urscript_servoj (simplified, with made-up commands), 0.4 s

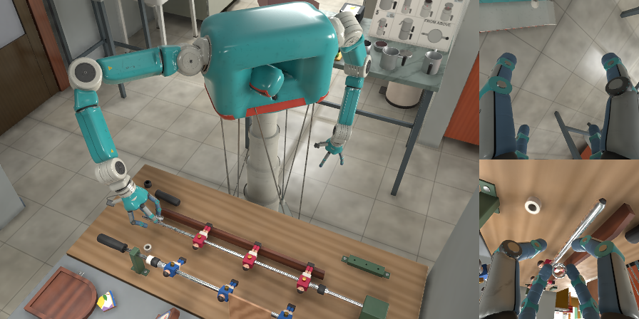R joints 24 98 -67 101 -49 31 45, 331 -496 922, 26 39 -88, -44 86 26, 37, tips 0 -30 123, 30 0 123, 0 21 124, -21 0 124. L joints -27 35 -44 77 -154 50 -116, -70 358 588, -33 0 -94, -75 -61 27, 126, tips 0 73 123, 73 0 123, 0 -73 123, -73 0 123. Torso joints 569. Base. Camera 1241 -458 2032, -68 19 -70, 29 96 -1
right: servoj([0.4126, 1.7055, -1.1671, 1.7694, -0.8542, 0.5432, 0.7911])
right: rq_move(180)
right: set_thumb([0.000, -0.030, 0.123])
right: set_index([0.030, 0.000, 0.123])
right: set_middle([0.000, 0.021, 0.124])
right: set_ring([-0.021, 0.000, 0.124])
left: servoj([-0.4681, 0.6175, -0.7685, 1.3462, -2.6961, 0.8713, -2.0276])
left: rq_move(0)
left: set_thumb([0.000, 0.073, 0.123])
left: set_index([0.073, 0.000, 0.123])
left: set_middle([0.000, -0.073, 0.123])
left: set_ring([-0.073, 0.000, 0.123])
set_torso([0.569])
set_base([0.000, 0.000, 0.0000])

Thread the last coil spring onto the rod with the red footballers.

right: servoj([-0.0562, 1.8008, -0.9631, 1.7770, -0.0363, 0.4379, 0.0381])
right: rq_move(210)
right: set_index([0.029, 0.000, 0.123])
right: set_middle([0.000, 0.013, 0.121])
right: set_ring([-0.013, 0.000, 0.121])
